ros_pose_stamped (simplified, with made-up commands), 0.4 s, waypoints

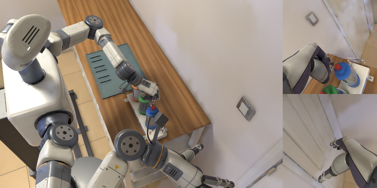R 435 -504 666, 88 0 -48, 6 -99 12, 96, tips 15 -12 123, 21 106 124, 4 106 125, -13 107 122, -28 104 102. L 502 -15 240, 14 -19 -97, -77 60 -23, 0, tips 21 -44 80, 18 -48 125, 6 -44 75, -10 -40 66, -22 -39 60. Base. Camera 183 -637 1269, 23 54 -81, 93 -37 1
right_pose: {position: {x: 0.4351, y: -0.5038, z: 0.6662}, orientation: {x: 0.859, y: 0.055, z: 0.508, w: 0.035}}
right_gripper: {position: 0.0960}
right_thumb: {thumb_x: 0.0149, thumb_y: -0.0120, thumb_z: 0.1231}
right_index: {index_x: 0.0211, index_y: 0.1056, index_z: 0.1242}
right_middle: {middle_x: 0.0039, middle_y: 0.1063, middle_z: 0.1253}
right_ring: {ring_x: -0.0126, ring_y: 0.1067, ring_z: 0.1216}
right_little: {little_x: -0.0281, little_y: 0.1044, little_z: 0.1022}
left_pose: {position: {x: 0.5018, y: -0.0152, z: 0.2397}, orientation: {x: -0.431, y: 0.894, z: -0.118, w: 0.021}}
left_gripper: {position: 0.0000}
left_thumb: {thumb_x: 0.0213, thumb_y: -0.0442, thumb_z: 0.0803}
left_index: {index_x: 0.0177, index_y: -0.0477, index_z: 0.1245}
left_middle: {middle_x: 0.0058, middle_y: -0.0438, middle_z: 0.0746}
left_ring: {ring_x: -0.0098, ring_y: -0.0401, ring_z: 0.0662}
left_little: {little_x: -0.0223, little_y: -0.0389, little_z: 0.0599}
base: {forward: 0.0000, left: 0.0000, turn_left: 0.000}

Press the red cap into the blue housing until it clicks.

right_pose: {position: {x: 0.4351, y: -0.5040, z: 0.6661}, orientation: {x: 0.859, y: 0.055, z: 0.508, w: 0.035}}
left_pose: {position: {x: 0.5013, y: -0.0155, z: 0.2176}, orientation: {x: -0.431, y: 0.895, z: -0.117, w: 0.020}}
left_thumb: {thumb_x: 0.0213, thumb_y: -0.0443, thumb_z: 0.0804}
left_index: {index_x: 0.0168, index_y: -0.0480, index_z: 0.1244}
left_middle: {middle_x: 0.0057, middle_y: -0.0438, middle_z: 0.0745}
left_ring: {ring_x: -0.0098, ring_y: -0.0401, ring_z: 0.0661}
left_little: {little_x: -0.0220, little_y: -0.0391, little_z: 0.0601}
